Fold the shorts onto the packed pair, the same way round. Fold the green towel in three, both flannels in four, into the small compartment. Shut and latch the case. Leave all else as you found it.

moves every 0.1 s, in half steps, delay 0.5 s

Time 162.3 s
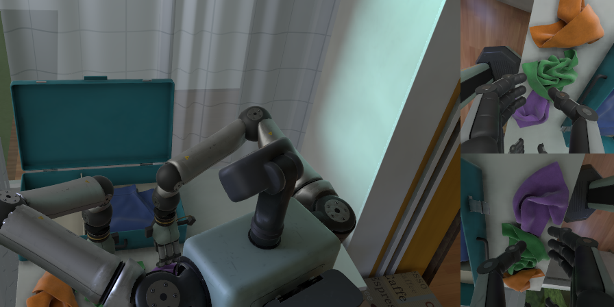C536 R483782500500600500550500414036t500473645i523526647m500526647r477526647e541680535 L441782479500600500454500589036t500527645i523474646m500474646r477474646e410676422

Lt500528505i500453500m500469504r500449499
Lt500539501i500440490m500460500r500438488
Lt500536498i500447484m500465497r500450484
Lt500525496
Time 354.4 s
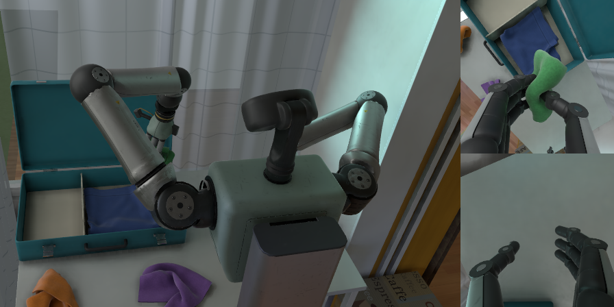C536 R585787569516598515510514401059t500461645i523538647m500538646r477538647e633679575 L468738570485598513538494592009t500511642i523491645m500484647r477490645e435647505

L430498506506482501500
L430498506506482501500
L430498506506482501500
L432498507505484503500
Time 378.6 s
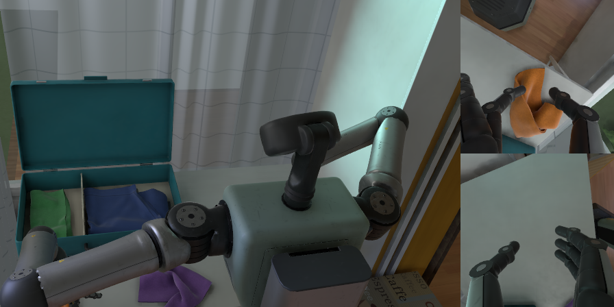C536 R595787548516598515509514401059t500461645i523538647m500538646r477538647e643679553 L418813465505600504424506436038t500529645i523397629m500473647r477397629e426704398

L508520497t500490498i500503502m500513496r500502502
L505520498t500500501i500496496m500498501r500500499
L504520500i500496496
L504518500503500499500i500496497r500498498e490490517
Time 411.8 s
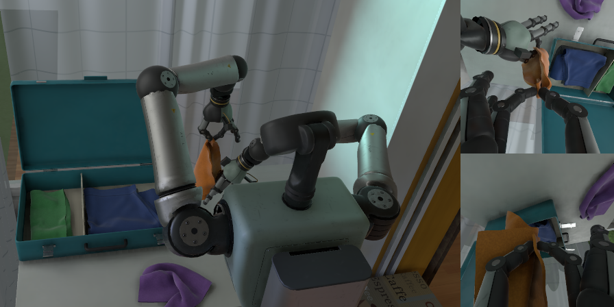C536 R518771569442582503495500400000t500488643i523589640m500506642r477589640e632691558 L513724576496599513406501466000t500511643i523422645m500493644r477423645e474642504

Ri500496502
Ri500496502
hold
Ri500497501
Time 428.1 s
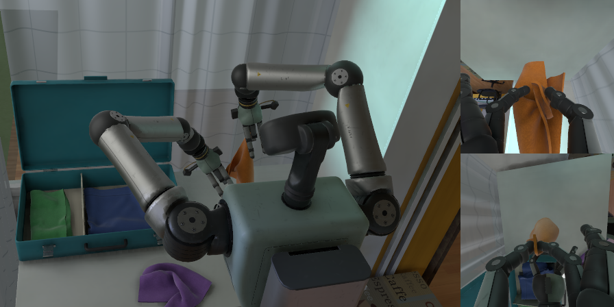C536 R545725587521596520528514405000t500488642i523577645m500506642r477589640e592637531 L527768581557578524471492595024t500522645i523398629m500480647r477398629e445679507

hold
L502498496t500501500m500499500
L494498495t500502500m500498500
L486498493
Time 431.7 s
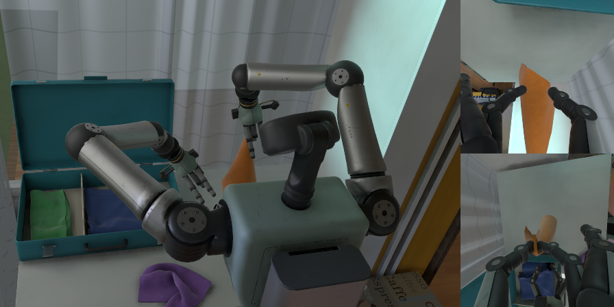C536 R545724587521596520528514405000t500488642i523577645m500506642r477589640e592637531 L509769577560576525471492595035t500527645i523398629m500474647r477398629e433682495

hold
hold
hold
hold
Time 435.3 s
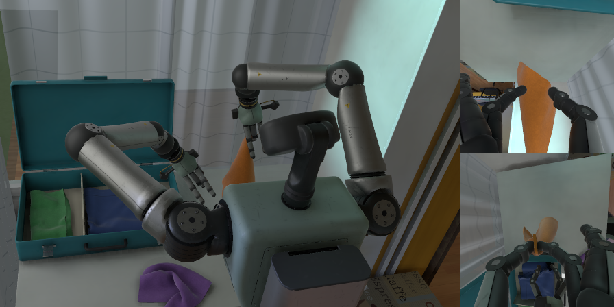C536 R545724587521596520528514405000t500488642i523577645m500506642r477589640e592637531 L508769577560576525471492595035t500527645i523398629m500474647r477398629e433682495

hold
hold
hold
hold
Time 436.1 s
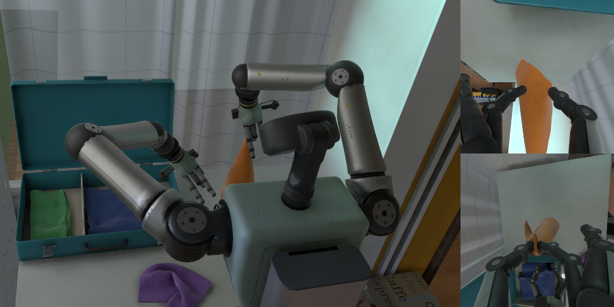C536 R545724587521596520528514405000t500488642i523577645m500506642r477589640e592637531 L508769577560576525471492595035t500527645i523398629m500474647r477398629e433682495

hold
hold
hold
hold
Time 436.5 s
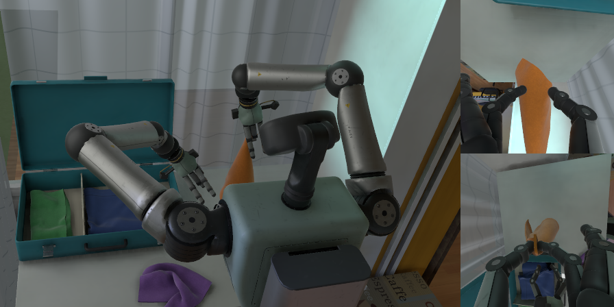C536 R545724587521596520528514405000t500488642i523577645m500506642r477589640e592637531 L508769577560576525471492595035t500527645i523398629m500474647r477398629e433682495

hold
hold
hold
hold
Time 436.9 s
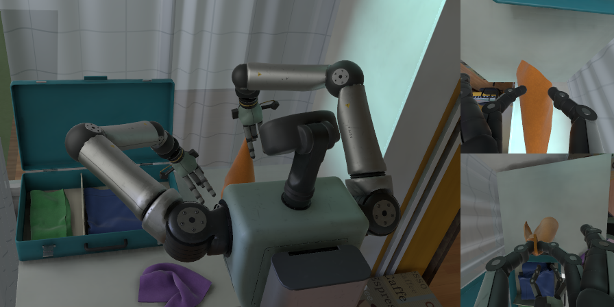C536 R545724587521596520528514405000t500488642i523577645m500506642r477589640e592637531 L508769577560576525471492595035t500527645i523398629m500474647r477398629e433682495

hold
hold
hold
hold
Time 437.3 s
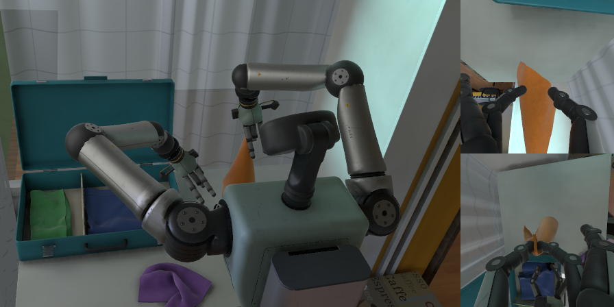C536 R545724587521596520528514405000t500488642i523577645m500506642r477589640e592637531 L508769577560576525471492595035t500527645i523398629m500474647r477398629e433682495

hold
hold
hold
hold
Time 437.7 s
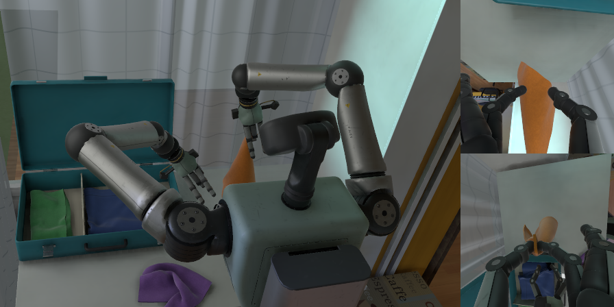C536 R545724587521596520528514405000t500488642i523577645m500506642r477589640e592637531 L508769577560576525471492595035t500527645i523398629m500474647r477398629e433682495

hold
hold
hold
Lt500498500m500502500
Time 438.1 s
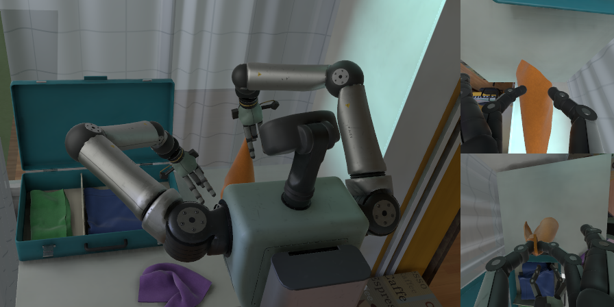C536 R545724587521596520528514405000t500488642i523577645m500506642r477589640e592637531 L508769577560576525471492595035t500527645i523398629m500474647r477398629e433682495

R504498497500498500500 Lt500497499m500504499
R504498497500496500500 Lt500492498i500503503m500511497r500503503
R503498499500496500500 L503498499500502500500t500498500i500499500m500501500r500499500
R503498499500494500500
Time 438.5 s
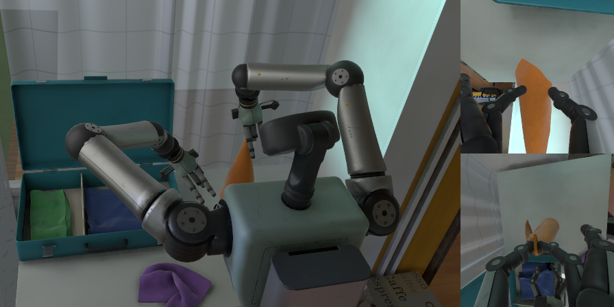C536 R545724587521596520528514405000t500488642i523577645m500506642r477589640e592637531 L508769577560576525471492595035t500527645i523398629m500474647r477398629e433682495

R504500497500492500500 L503498499498502499500i500499499
R504500497502488501500 L502498496498502499500
R504498497502484501500 L501498498498504499500
R504498497500480500500 L501500498498504499500i500498498
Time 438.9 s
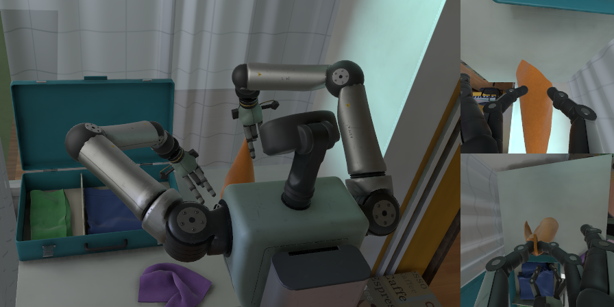C536 R545724587521596520529513405000t500488642i523577645m500506642r477589640e592637531 L508769577560576525471492595029t500525645i523398629m500478646r477398629e433682495

R504498497500476500500 L503500499497506501500
R504498497499474502500 L500500500497506501500
R504498497499472502500 L500498500498506499500
R505498498500472500500 L501498498498506499500
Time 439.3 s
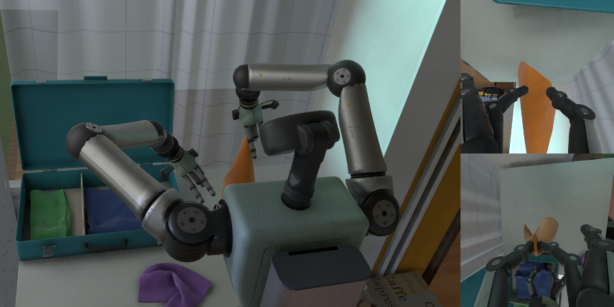C536 R545725587520596522535514407000t500488642i523577645m500506642r477589640e593637531 L508769577561576523473493596029t500524645i523399631m500477647r477399630e433682496

R504498497500470500500 L501498498497508501500
R504498497500472500500e524506514 L501500498497508501500
R505498498500472500500 L500500500498506499500
R505500498500470500500 L500500500498506499500
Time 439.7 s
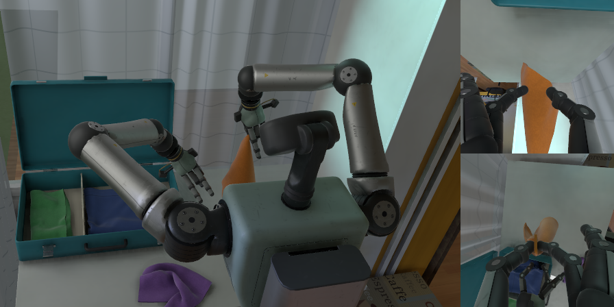C536 R545724587516596525550514415000t500489642i523577645m500506642r477589640e597635531 L508769577562577519477494597029t500524645i523399631m500477647r477399630e435682497

R504498497500470500500 L501500498497508501500
R504498497499472502500 L501498498497508501500
R504498497499472502500 L501498498498506499500
R504500497500472500500 L503500499498506499500
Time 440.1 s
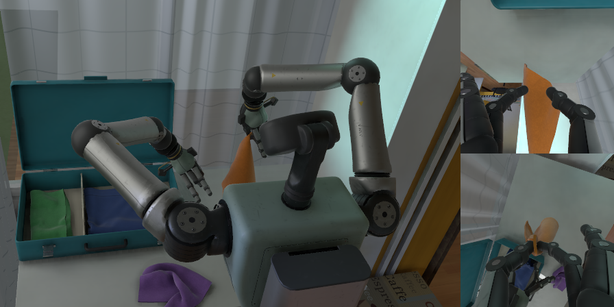C536 R545724587510596527567514427000t500489642i523577645m500505642r477589640e602634531 L508769577563577514482496598030t500524645i523399631m500477647r477399630e436681499

R503498499502472501500 L503500499497506501500
R504498497502470501500 L503498499497506501500
R504498497500470500500e523508508 L503498499500506500500
R504498497500470500500e524516516 L504500497500506500500
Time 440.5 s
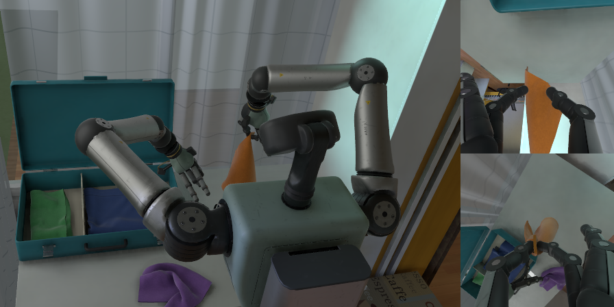C536 R546724587504596529582514444000t500489642i523577645m500505642r477589640e608634532 L507770577563577510487498599030t500524645i523399631m500477647r477399630e438681501

R504498497499472502500 L501500498499506502500
R503498499499472502500 L501500498501506503500
R503498499500470500500 L501500498501506503500
R504498497500472500500 L501500498500506500500
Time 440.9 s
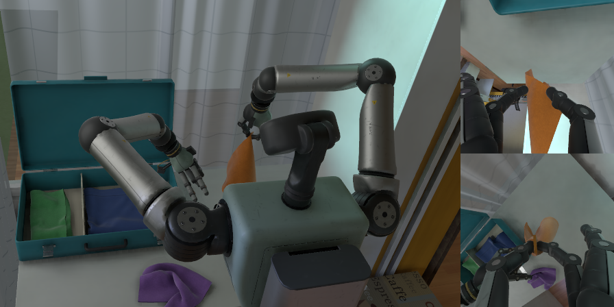C536 R546725587498596529592514463000t500489642i523577645m500505642r477589640e613633531 L507770577564577505491500600030t500524645i523399631m500477647r477399630e440681502

R502498496500472500500 L503498499500506500500
R504498497500470500500e516512512 L504500497499506502500
R503498499500472500500e520520518 L503498499501506503500
R504500500500472500500 L501498498501506503500
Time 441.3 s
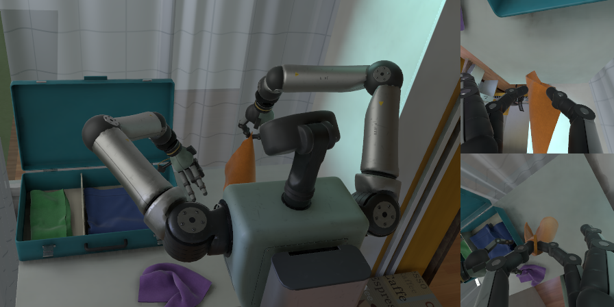C536 R546724587491596528598514484000t500489642i523577645m500505642r477589640e618635533 L507770577563577503496500600030t500524645i523399631m500477647r477399630e441681504

R503500499500472500500 L501500498500506500500
R502498496500470500500 L501500498500506500500
R502498496500470500500 L501500498501506503500
R503498499499472502500
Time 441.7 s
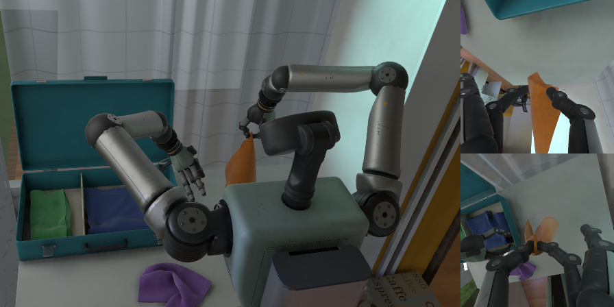C536 R546724587485596525599514506000t500489642i523577645m500505642r477589640e622636534 L507770577563578499501500600030t500524645i523399631m500477647r477399630e443680506

R503498499499472502500 L504498497499504502500
R503498499500470500500e506512510 L503500499500506500500
R501498498500472500500e508518517 L501500498502506501500e508512511
R501498498500472500500 L501500498499504502500
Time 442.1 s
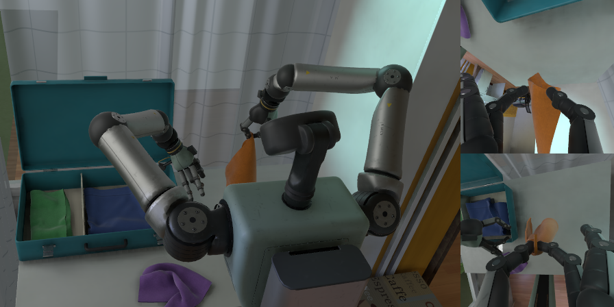C536 R546725587481596522596514524000t500489642i523577645m500505642r477589640e626638535 L507771577562578497505500600030t500524645i523399631m500477647r477399630e445680507

R501500498500470500500 L501498498499504502500
R503498499500470500500 L502500496501506503500
R502498496500472500500 L502498496502506501500
R501498498500472500500 L502498496500504500500
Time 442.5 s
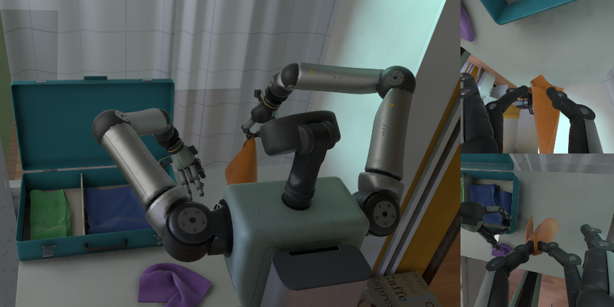C536 R546724587476596516587514547000t500489642i523577645m500505642r477589640e629639536 L508771577561579494509500600030t500524645i523399631m500477647r477399630e447679508

R501498498500472500500 L502500496499504502500
R501498498499470502500 L501500498499504502500
R501498498499472502500 L503498499502506501500
R503500499500472500500 L504498497502506501500
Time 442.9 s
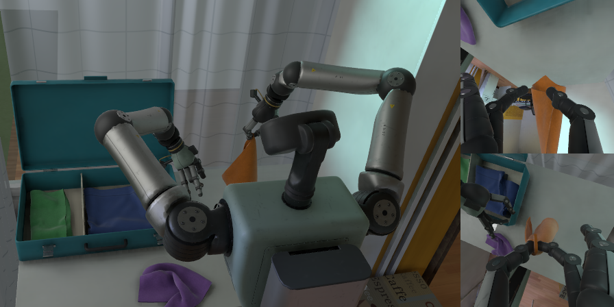C536 R546725587473596511575514565000t500489642i523577645m500505642r477589640e630641537 L508771577560580492513500599030t500524645i523399631m500477647r477399630e448679509

R501498498500472500500
R501498498500474500500 L502500496499504502500
R501498498500476500500
R501498498500480500500 L501498498502504501500
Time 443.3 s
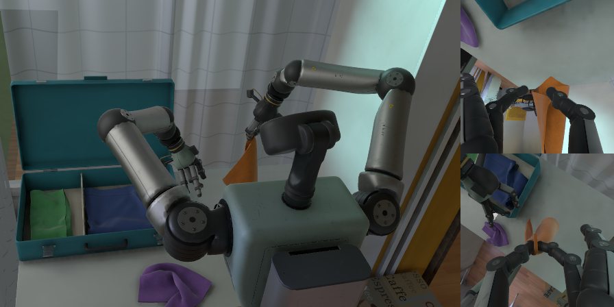C536 R546724587471596505559514579000t500489642i523577645m500505642r477589640e630641537 L508771577559580490516500599030t500524645i523399631m500477647r477399630e449679511

R501498498500484500500 L501498498
R502498496500490500500 L502498496500502500500
R501498498502494501500
R501498498502494501500
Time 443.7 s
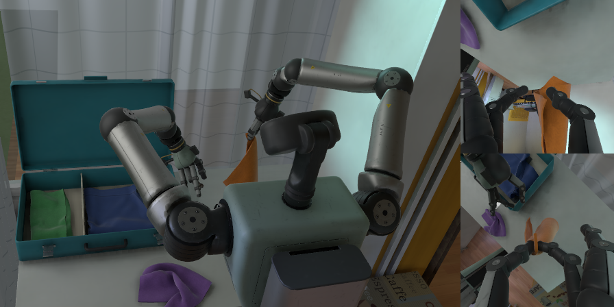C536 R546724587471596499542514590000t500489642i523577645m500505642r477589640e628641538 L508771577558580488520500598030t500524645i523399631m500477647r477399630e451678511

R502498496500496500500
hold
R501498498500498500500
hold
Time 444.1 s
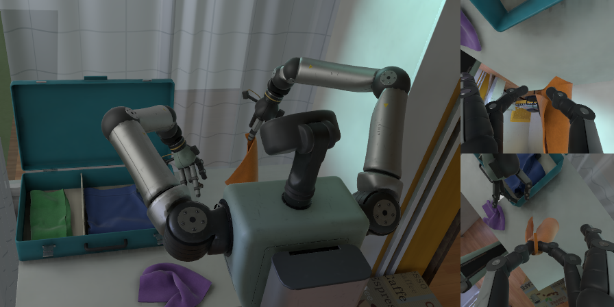C536 R546724587471596495531514594000t500489642i523577645m500505642r477589640e626640538 L508772577558581487522500598030t500524645i523399631m500477647r477399630e451678512

hold
hold
hold
hold
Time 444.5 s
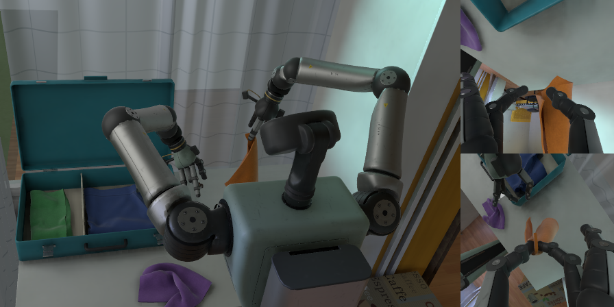C536 R546724587471596495528514595000t500489642i523577645m500505642r477589640e626640538 L508772577558581487522500598030t500524645i523399631m500477647r477399630e452678512

hold
hold
L502498496500502500500t500498499i500498498m500502499
L504498497t500495498i500499499m500507498r500500499
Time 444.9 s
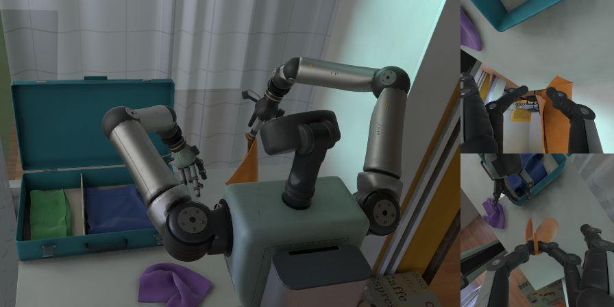C536 R546724587471596494527514595000t500489642i523577645m500505642r477589640e626640538 L508772577558581487522500598030t500524645i523399631m500477647r477399630e452678512

L504498500t500498500i500498498m500502500r500499499
L506498501500502500500t500496499i500499499m500506499r500499499
L509498500499502497500t500501501i500496497m500498501
L512496499499502497500r500496496
L517496501500504496500i500497497
L521496503498506495500
L525496503497508492500r500497498
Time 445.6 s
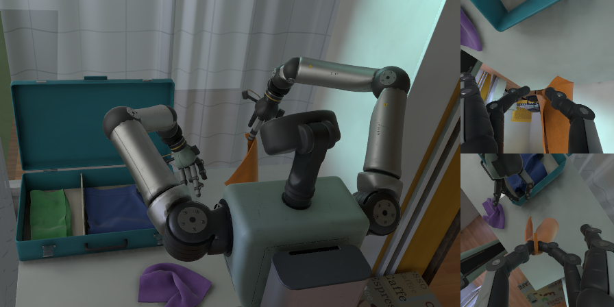C536 R546724587471596494527514595000t500489642i523577645m500505642r477589640e626640538 L508771577558581487523500597023t500522644i523400632m500481646r477401632e452678512

L527496504497508492500
L530498503497510492500r500497497
L531498504500510491500
L532498502500508491500r500499499
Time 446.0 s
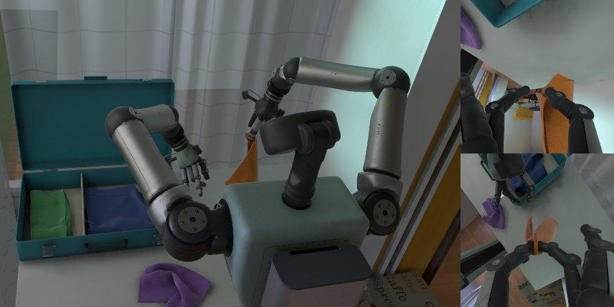C536 R546724587471596494527514595000t500489642i523577645m500505642r477589640e626640538 L511771577559579485525500597024t500522645i523398629m500480646r477400632e454679514

L533498500499506493500
L532498497
L532498493
L530500488500500500500
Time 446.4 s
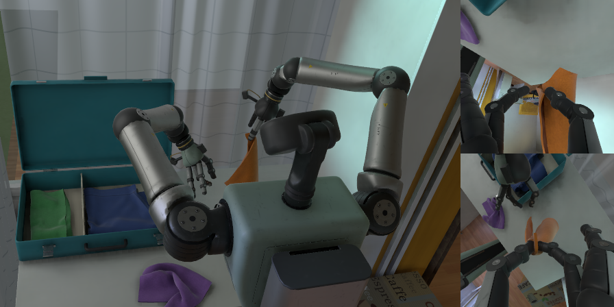C536 R546724587471596494527514595000t500489642i523577645m500505642r477589640e626640538 L517771579562575479531501595025t500522645i523397629m500480646r477398630e458681517

L526502486
L522500486
L519500489
L513500491
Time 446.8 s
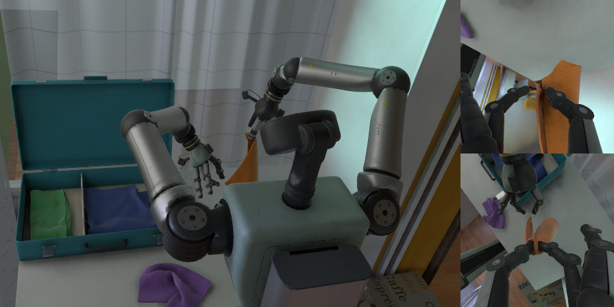C536 R546724587471596494527514595000t500489642i523577645m500505642r477589640e626640538 L524771579565572476536500593025t500522645i523397629m500480646r477397629e462684520

L510500494
L505500494
L505498494
hold
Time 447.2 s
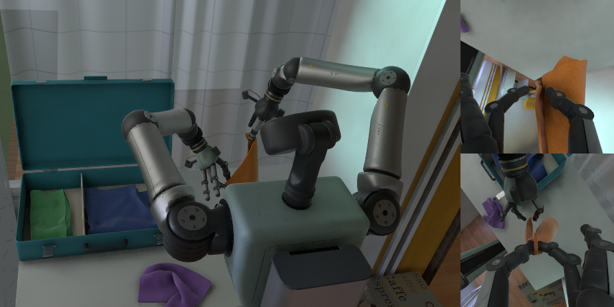C536 R546724587471596494527514595000t500489642i523577645m500505642r477589640e626640538 L530771577565572475536500593025t500522645i523397629m500480646r477397629e462684520

L502498496
hold
hold
Lt500499500m500501500
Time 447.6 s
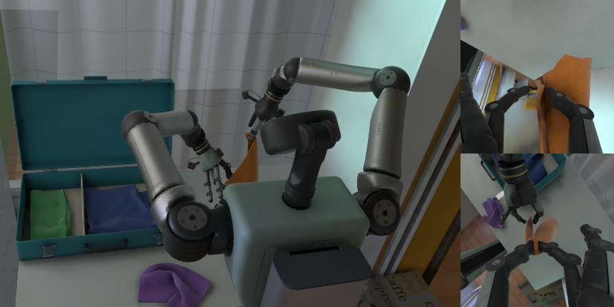C536 R546724587471596494527514595000t500489642i523577645m500505642r477589640e626640538 L532771576565572475536500593025t500522645i523397629m500480646r477397629e462685520

L501498498t500495498i500502502m500507498r500502502
Lt500498500i500500501m500501500r500500501
L501498498m500501500
L501498498t500492497i500502502m500512496r500502502
Lt500500501i500500499m500500501r500500499
Lt500497499i500499499m500504499r500499499
Lt500491497i500501501m500511496r500501501
